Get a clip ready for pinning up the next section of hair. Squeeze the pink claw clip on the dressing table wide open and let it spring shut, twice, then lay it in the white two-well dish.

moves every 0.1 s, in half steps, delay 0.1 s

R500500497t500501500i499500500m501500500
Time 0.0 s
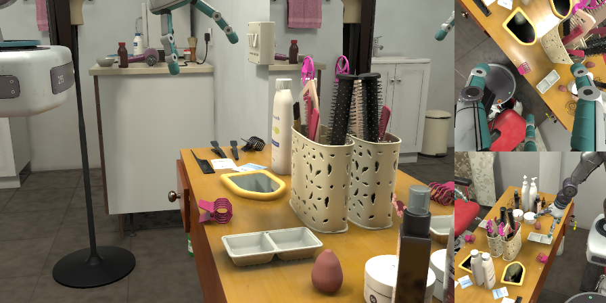C515 R484513438533593514556493418119t500431623i559534623m441534623e436412417

R506504500500498500500t500505500i496498500m504498500
R516510502499496499500t500506500i495497500m505497500
R520516503499492499500
R516522502496490498500t500504500i497498500m503498500
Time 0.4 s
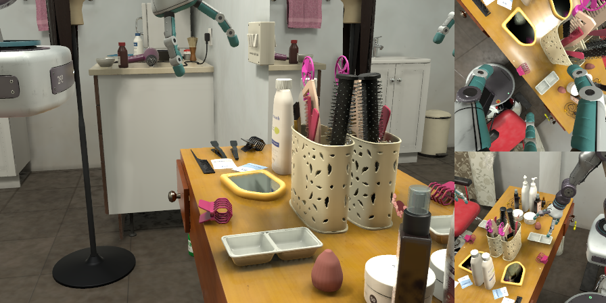C515 R486515439534593514558491419112t500437623i554531623m446531623e439413418

R514526500496488498500i496498500m504498500
R511528500494488497500t500503500i496497500m504497500
R510528499496488496500t500508500
R509526497496486496500t500504500i496498500m504498500
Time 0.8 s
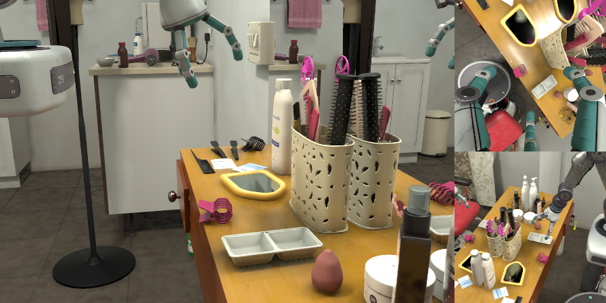C515 R489521440534593514565488425102t500442623i550529624m450529624e446416421

R509526497494486497500t500508500
R509528497494486497500t500507500i496497500m504498500
R509528497494486497500i499500500m501500500
R507528496494484497500i489493501m511493501
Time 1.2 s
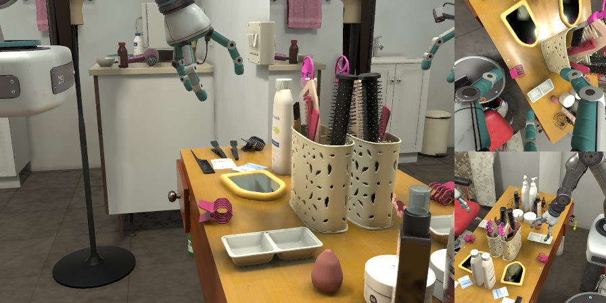C515 R490526440534593514572483433091t500451623i546527623m453527623e452420424

R507528496494484497500t500499500i496498500m504498500
R504528496494484497500t500501500
R504528496494484497500t500509500i488493499m512493499
R503528494494484497500t500503499i496498499m504498499
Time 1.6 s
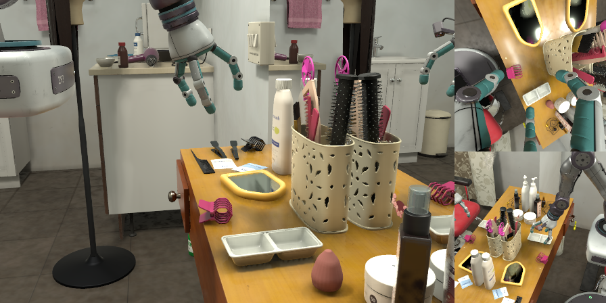C515 R491532440535593514579479443079t500454624i540523624m460523624e459424426

R503528494494484497500t500508499i497498499m503498499
R503528494493484496500t500501500i494497499m506497499
R503528494493482496500t500510499i482490496m518490496
R502528493493484496500t500505500i496498500m504498500
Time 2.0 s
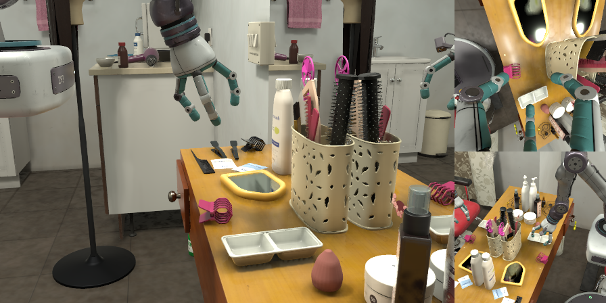C515 R492539439536592514585474454059t500460623i530517622m470517622e465429427

R500528494494484497500t500505500i498499501m502499501
R499528493494484497500t500504501i501501502m499501502
R499528493494484497500t500504501i497498501m503498501
R497528491494484497500t500505500i496498500m504498500
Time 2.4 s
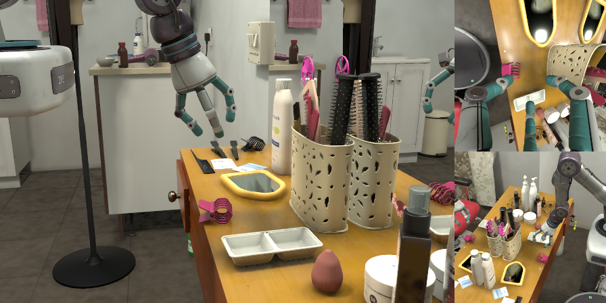C515 R492545438536592514589470465050t500467623i527515623m473516623e470435429

R496528493494484497500t500506500i496497500m504497500
R496528493494486497500t500506500i496498500m504498500
R496528493494486497500t500505500i496497500m504497500
R495528491494488497500t500504499i495497499m505497499
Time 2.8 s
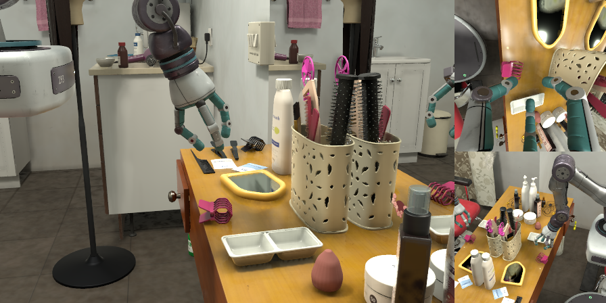C515 R491551437537592514591467476038t500474623i522513623m478513623e475441430

R493528493496488498500t500512496i486492494m514492494
R493528493496490498500t500505500i496498500m504498500
R490526493497492497500i498499501m502499501
R490526493497492497500t500501502i501500503m499500503
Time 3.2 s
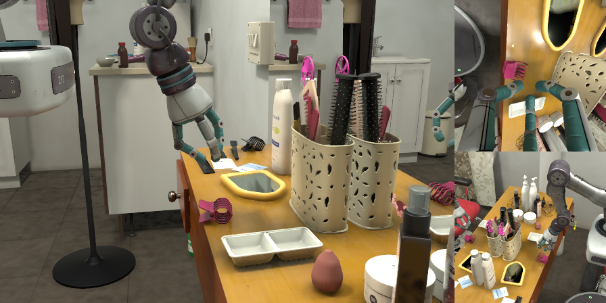C515 R490557436537592513592465484023t500481622i515509622m485509622e479448431

R490526493497492500500t500503501i498499501m502499501
R490526493497494500500t500505500i496498500m504498500
R487526493499496499500t500505500i496497500m504497500
R486526491499496499500t500505500i496498500m504498500
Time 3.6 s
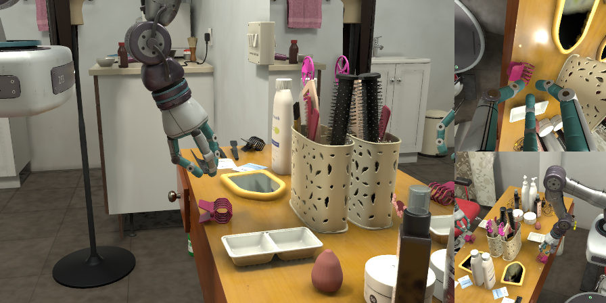C515 R488562435537592513593464489016t500485623i513507623m487507623e482455432

R486524491t500505500i496498500m504498500
R487524493t500505500i496497500m504497500
R490522495500498500500t500505500i496497500m504497500
R497518497t500505500i496497500m504497500
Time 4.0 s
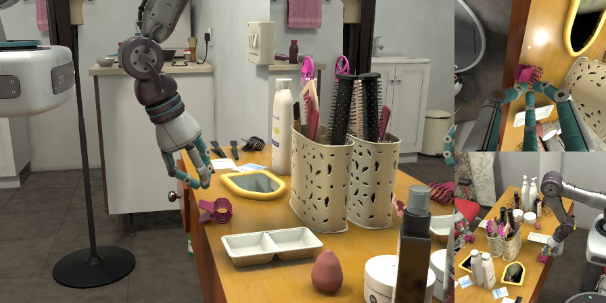C515 R485567434537592513593464491005t500491623i508505623m492505623e485462433

R501510499t500505500i495497500m505497500
R501504499t500505500i495497500m505497500
R500502497t500509495i489494493m511494493
Rt500506497i493496496m507496496
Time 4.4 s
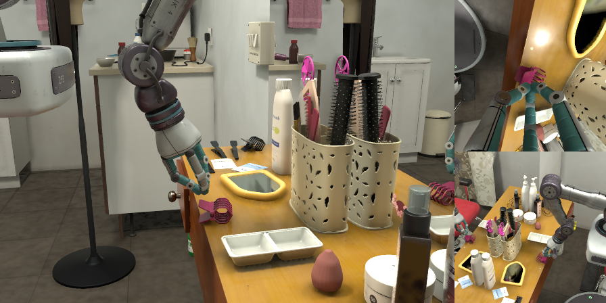C515 R486569434537592513593464491000t500495624i505503624m495503624e485463433

Rt500506497
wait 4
R499498496
hold
Rt500505497
hold
hold
R507506499
R516512499500502500500
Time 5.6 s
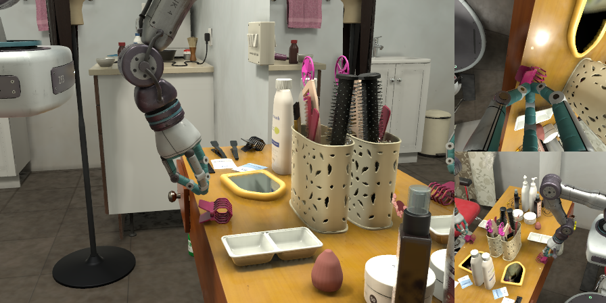C515 R486569434537592513593464491000t500494624i505503624m495503624e485464433

R517518498
R514518498m506497497
R513516499i494497497
R513512499
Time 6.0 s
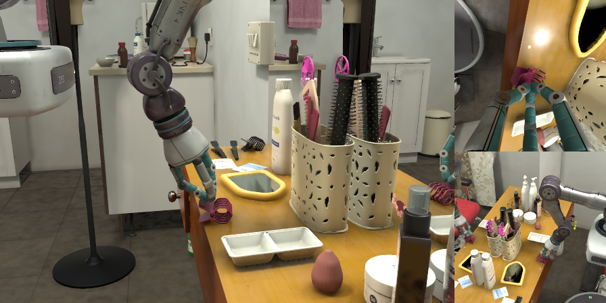C515 R490573434537592513593464490000t500494624i505503624m495503624e486466432

R518506496499500499500
R524500496
R527498497
R523498498
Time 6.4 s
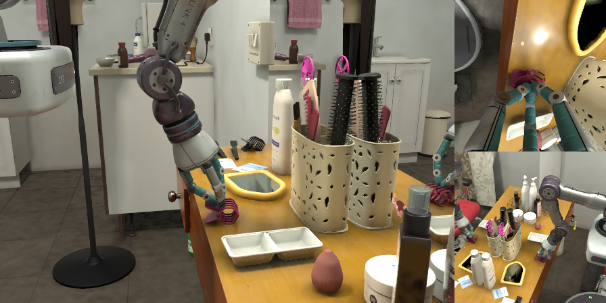C515 R494574434538592512592463491000t500494624i505503624m495503624e486466431

R509490497500498500500
R493484498t500505497
R480484497
R476486498
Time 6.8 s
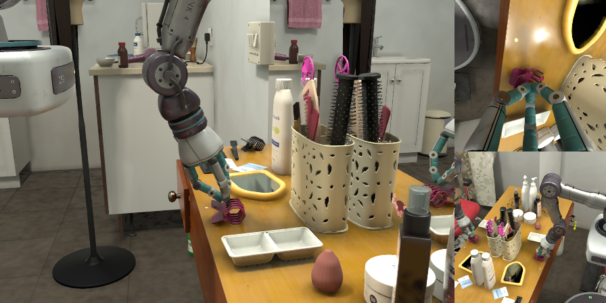C515 R494572434538592512593463491000t500494623i505503624m495503624e486464431

R482492498
R490496498i495497497m505497497
Rt500504498
hold
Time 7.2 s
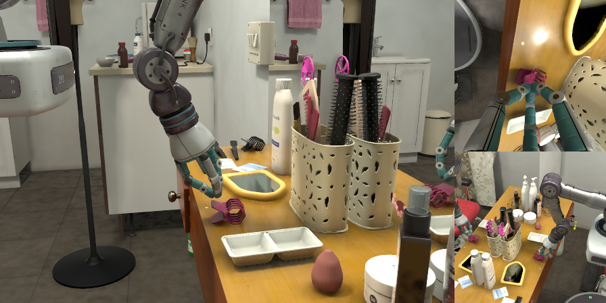C515 R491570434538592512593463491000t500494623i505503624m495503624e485463432

hold
R500504497500498500500
R502508496497496500500
R502508493497494500500
R503508494497494500500
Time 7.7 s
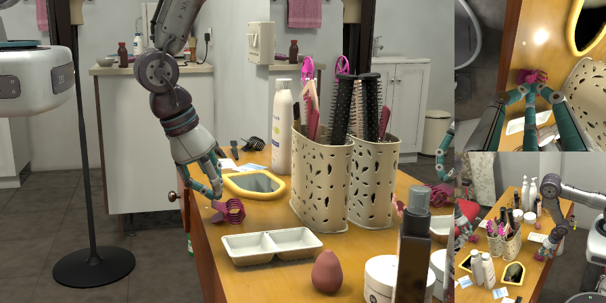C515 R492572434537592512593463494000t500494623i505503624m495503624e486464431

R502512496497496500500
R500518497
R497522497
R497526497t500507496i489494493m511494493
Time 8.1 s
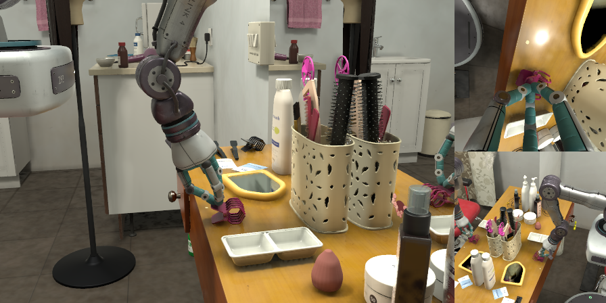C515 R492575433537592512593463497000t500496622i506503624m494503624e487467431

R499524499500500500500t500516488i477487480m523487480
R501520499t500525479i469482465m531482466
R500518500t500526479i469482465m531482466
Rt500526480i469482467m530482468
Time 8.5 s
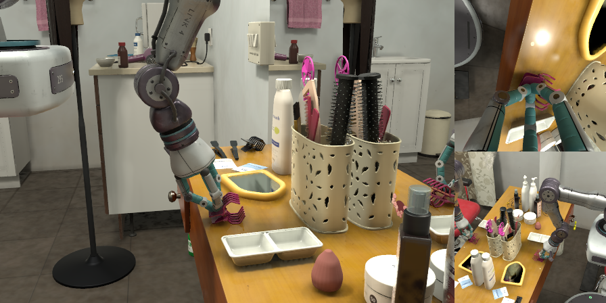C515 R491577433537592512593463497000t500496621i504502622m496502622e487471431

hold
R503510500
Rm531482468
Rt500527480i468482467
R503508500
R508492500
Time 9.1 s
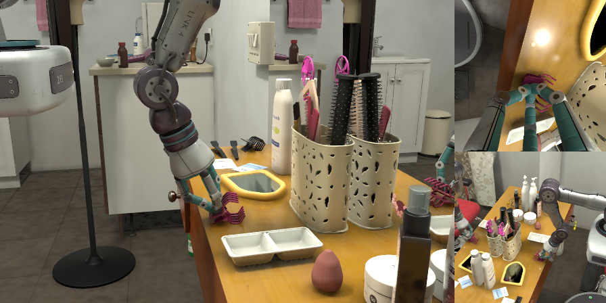C515 R491577433537592512593463497000t500496622i504502622m496502622e487471431

R511476500
R508476500
R501484499500498500500i468481465m532481466
R499488499
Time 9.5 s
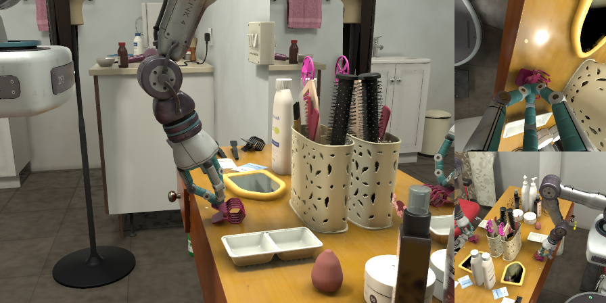C515 R493573433537592512593463497000t500496622i504502623m496502623e486465431

hold
hold
hold
R497508497
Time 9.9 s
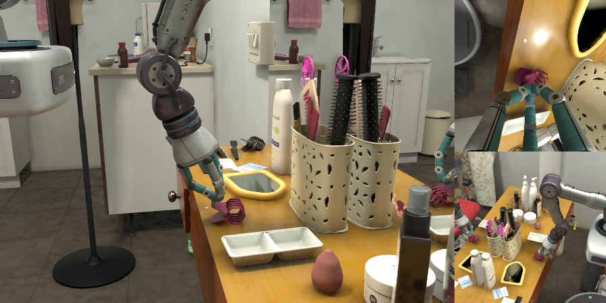C515 R493572433537592512593463497000t500496622i504502623m496502623e486464431

R496516496i469482466
R496522496t500522484i474485475m526485475
R497524497t500515490i480489484m519489484
R499524499t500508495i488493492m511493492
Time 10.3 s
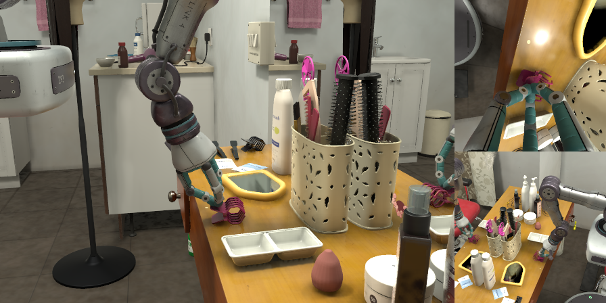C515 R492576433537592512593463497000t500497622i504503623m496503623e487468431

R501522499i487493491m512493492
R501518499t500519487i476486478m524486479
Rt500526479i468482465m531482467
Rt500527479
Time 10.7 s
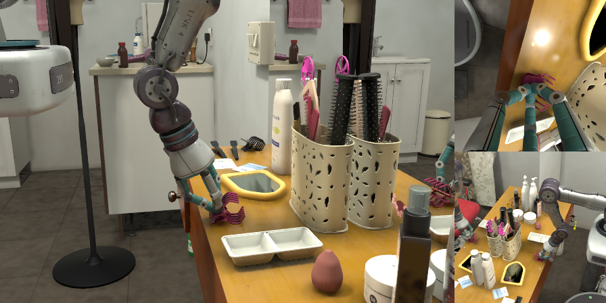C515 R491577433538592512593462497000t500496622i504502623m496502622e487471431

hold
Ri469482467
R504510499t500527480i468482467m532482468
R504508499
R508492500
R511476500t500526480m531482468
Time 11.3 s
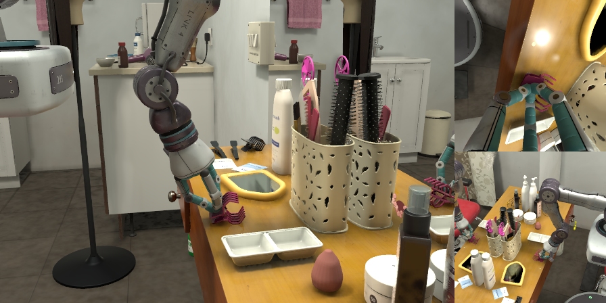C515 R492576433538592512593463497000t500497622i504502623m496502623e487469431

R508470500t500514490i479488481m520488482
R500472500t500488500i505503497m495503497
R500478500494488500500t500472501i526515500m474515500
R501486499489474500500t500469501i528516501m472516501
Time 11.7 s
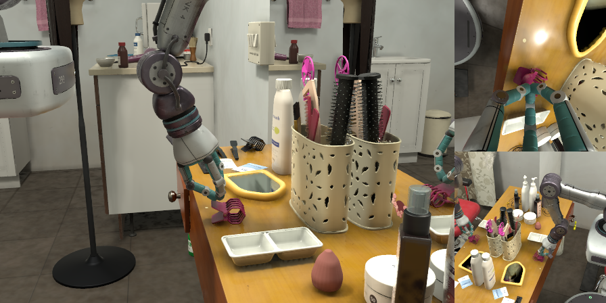C515 R493571434537592512593463501011t500486622i510506621m490506621e486463431

R504494499487468498500t500476501
R506496497487468498500
R506496497487468498500
R504496496486466500500
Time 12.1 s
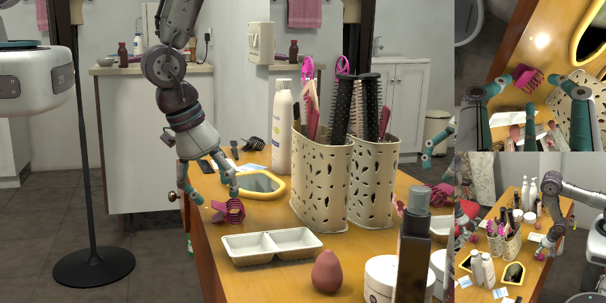C515 R494570434535593511589463526061t500462623i532518623m468518623e485461430

R503496497487466498500
R504498499487468498500
R504500499487468498500
R506500497487468498500
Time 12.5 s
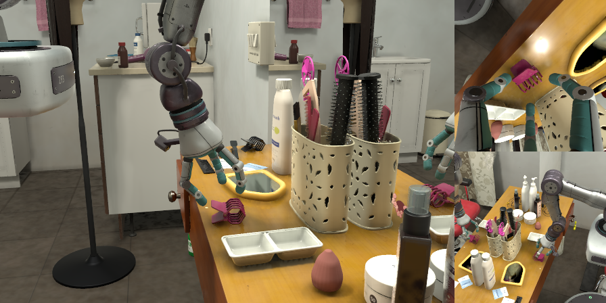C515 R495570434534594510580466550062t500462623i533519623m467519623e485460430

R506500497487468498500
R504500499489468500500
R503502497489466500500
R503504497489466500500
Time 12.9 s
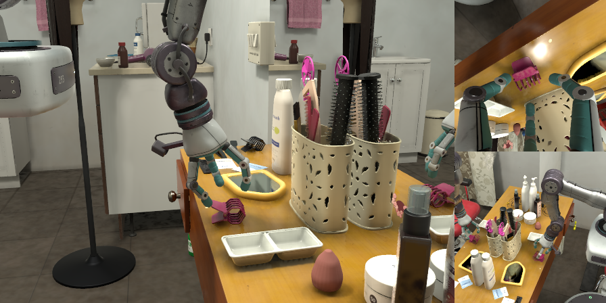C515 R496570434532594510565471570062t500462623i533519623m467519623e485459430

R504504496489466500500
R506504497489468500500
R503504497492474500500
R503504497494480500500
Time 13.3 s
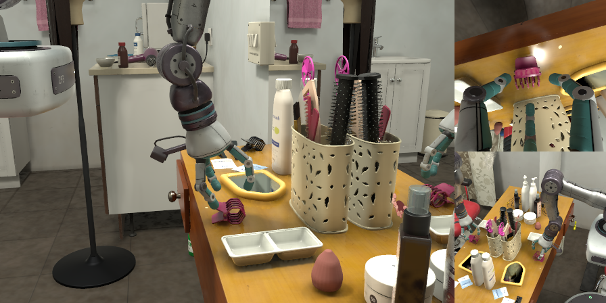C515 R496571434530595509548477585062t500462623i533519623m467519623e485460430

R501502499496488498500
R500500497
R499500496500498500500
hold
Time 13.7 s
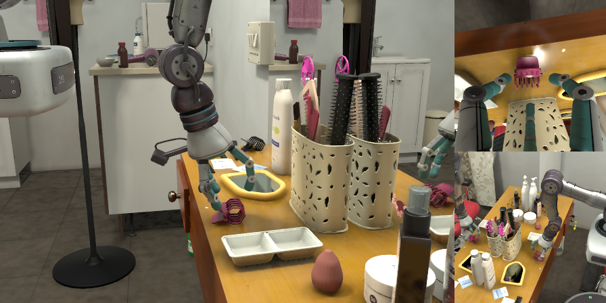C515 R497571434530595509542478588062t500462623i533519623m467519623e485460429

hold
hold
R499508499500502500500
R497518497
R497524497500502500500
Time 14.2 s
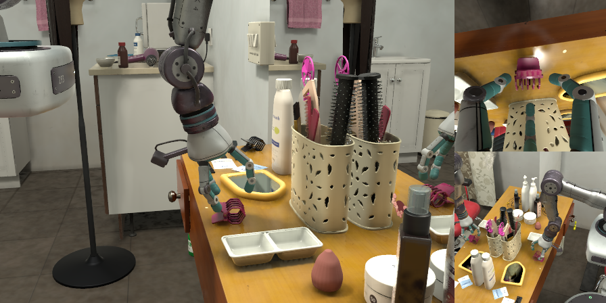C515 R497573434530595509543478588062t500462623i533519623m467519623e486462430

R499524496t500505500i496497500m504498500
R500520497
R500516497t500506500i496497500m504498500
Rt500503499i496498499m504498499
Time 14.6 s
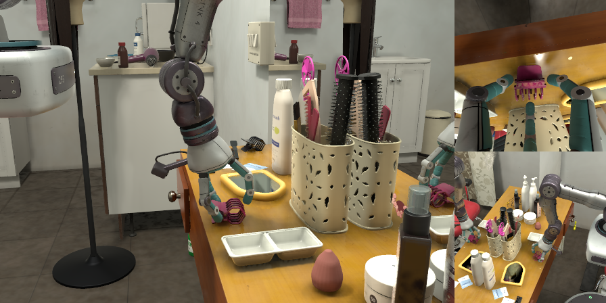C515 R497578433530595509543478588054t500467624i529517623m471517623e487466430

Rt500507498i491495498m509495498
Rt500501500i499500500m501499500
Rt500504501i497498501m503498501
Rt500501500i498499500m502499500
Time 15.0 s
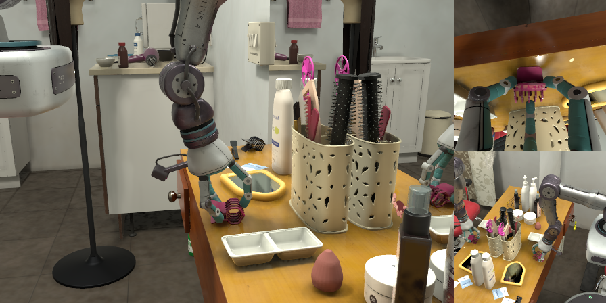C515 R497578433530595509543478588046t500471623i526515623m474515623e487467430

Rt500505499i493496498m507496498
Rt500508497i489494496m511493496
hold
Rt500508498i490494497m512493497
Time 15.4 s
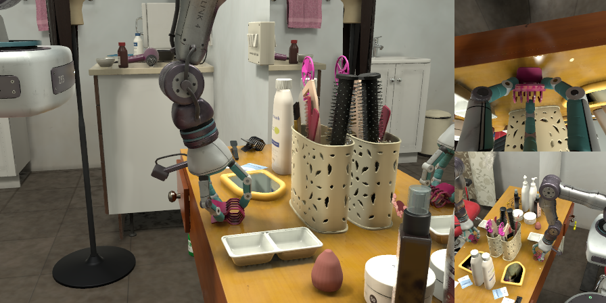C515 R497578433530595509543478588039t500474622i521512622m476514622e487467430

R499500499i492495497m512493496
hold
hold
hold
R502482496
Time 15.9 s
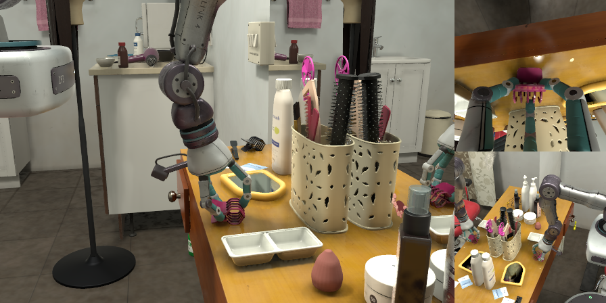C515 R497578433530595509543478588038t500474622i520511622m476514623e487467430

R506462492499498499500
R518448478497494494500
R529446461493492490500
R546452440489488486500
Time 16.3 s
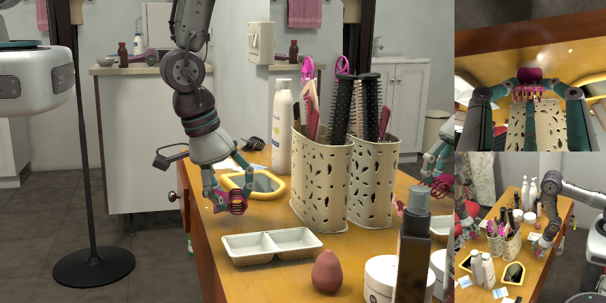C515 R499570431532594508540479589038t500474622i520511622m476514623e485458425

R559464425485484481500
R566480418482482481500
R563492421482484481500i493497498m512492496
R553506431483486485500
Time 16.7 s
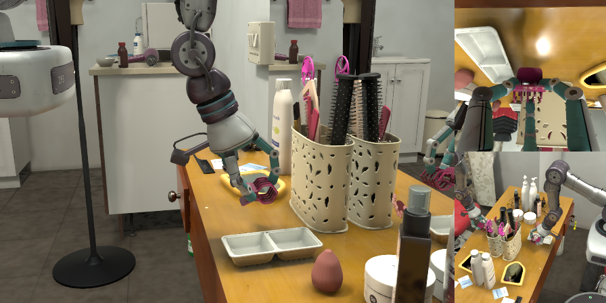C515 R512564417543590503527484595038t500474622i520511621m476514623e486455413

R541516442486488488500m512492496
R527522461489492491500m512492496
R515520475m511492496
R506514486i493497498m511492496
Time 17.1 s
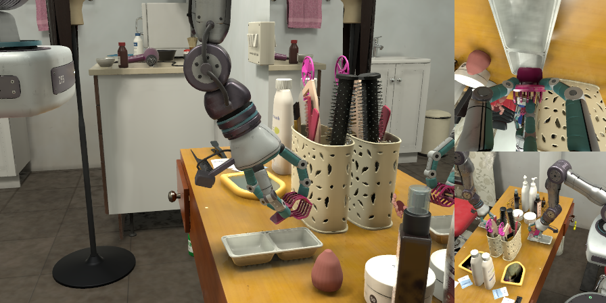C515 R520567407549587499519491598038t500474622i520511622m476514623e488461407

R500506494499500499500i493497498m511491496
Ri493497498m512491496
R499500499i494497498m511491496
Ri494497498m511491496
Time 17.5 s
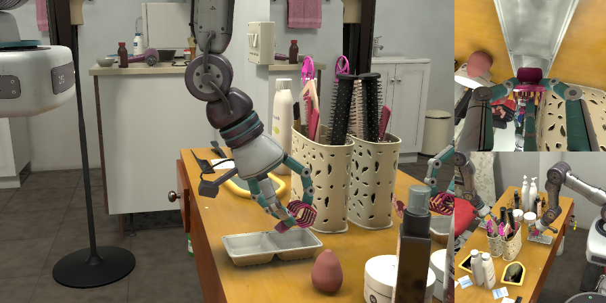C515 R520569406550587498519491598038t500474622i519511622m476514623e489462407

Rm511491496
R499500499m511491496
R499508496m511491496
R499516493i494497498m511491495
R499522493499500499500i494497498m511491495
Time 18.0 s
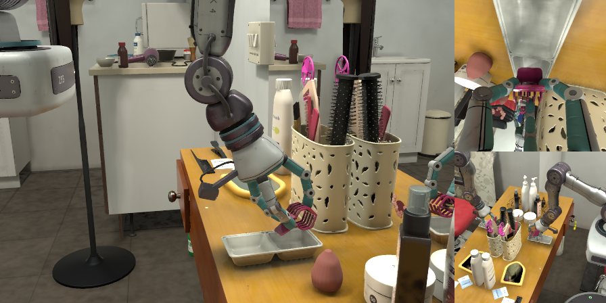C515 R521570405550587498519492598038t500474622i519511622m476514623e489464406

R497522494i494498498m511491495
R499516496i494498498m511491495
R500510497i494498498m511491495
Rm511491496
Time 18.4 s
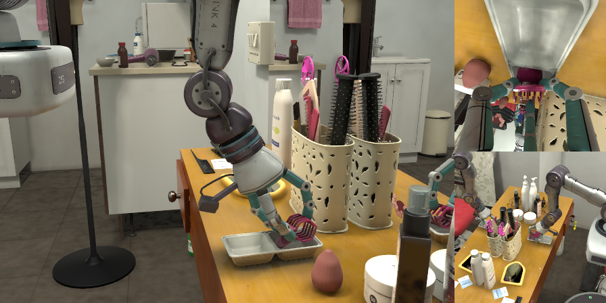C515 R521574405550586498519492598037t500474622i520511622m476514623e490467406

Ri494498499m511490496
Ri494498499m511490496
Ri494498498m511490495
Rt500506498i496498499m508493497
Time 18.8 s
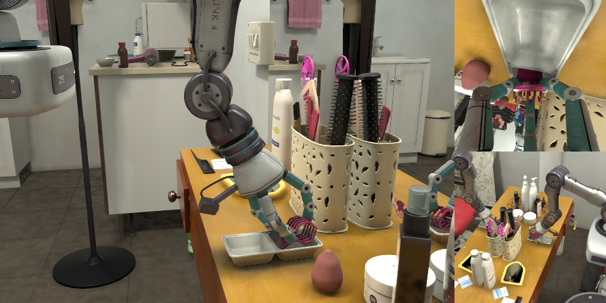C515 R521574405550586498519492598037t500474622i519511622m476514623e490468406

Rt500502499i499499499m503497499
R499498499t500499500i501501500m499501500
R499496499t500496500i503502500m497501500
R499494499t500494500i504503500m496502500
R499492499t500485501i516509501m488507500
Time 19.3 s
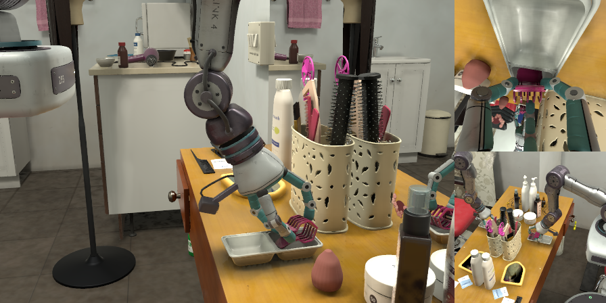C515 R521574405550586497519492598044t500471622i522513622m473516623e490467406

R499490499t500488501i514508501m491505500
R497482500i510506500m494503500
R496474498t500498500
R492462500500500503500i501501500
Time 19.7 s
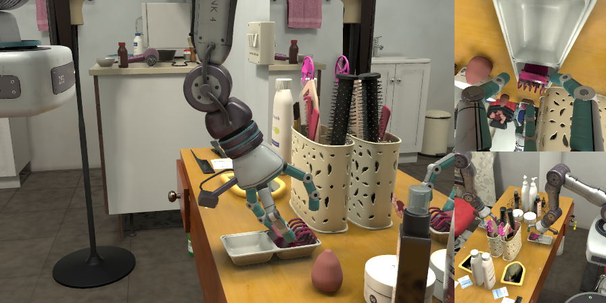C515 R520570405550586498519492598068t500459623i535520623m465520623e489464406

R486448500501500504500
R476434501500500508500
R466428499501500513500
R459428500501500516500
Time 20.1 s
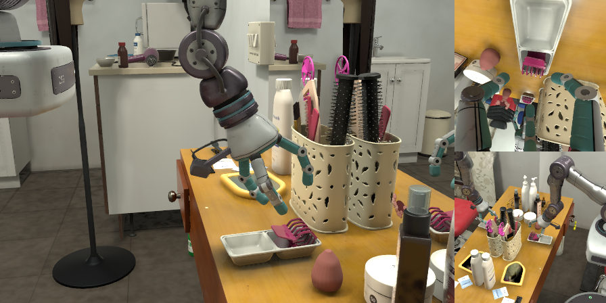C515 R516558405545589498519493598068t500459623i535520623m465520623e484450406

R458436502501500516500
R460448502501500516500
R467462500501500513500
R483478500
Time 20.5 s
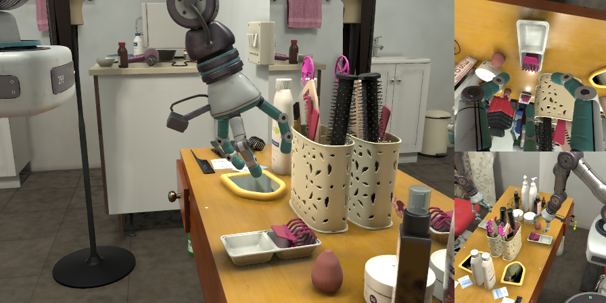C515 R507546405536593498520494598068t500459623i535520623m465520623e475437406

R493492498
hold
hold
hold
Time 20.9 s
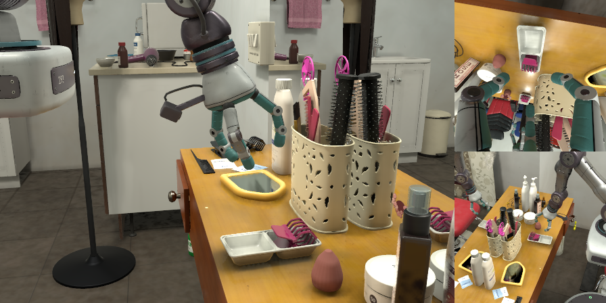C515 R507546405535594498520494598068t500459623i535520623m465520623e475436406

hold
hold
hold
hold
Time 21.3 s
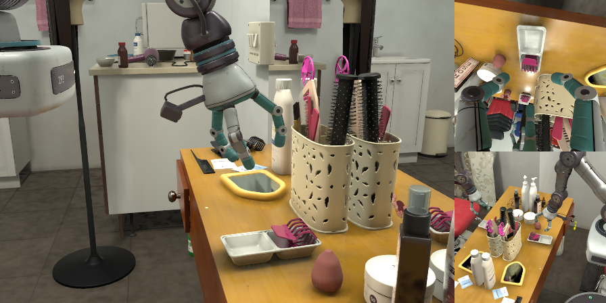C515 R507546405535594498520494598068t500459623i535520623m465520623e475436406

hold
hold
hold
hold
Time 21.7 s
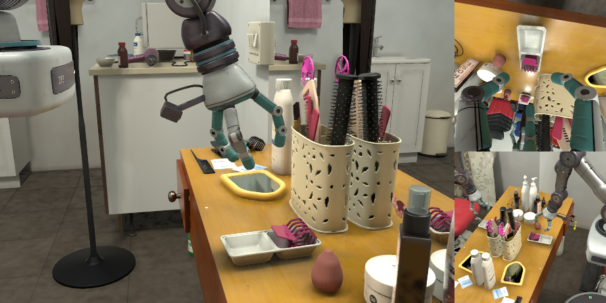C515 R507546405535594498520494598068t500459623i535520623m465520623e475436406

done
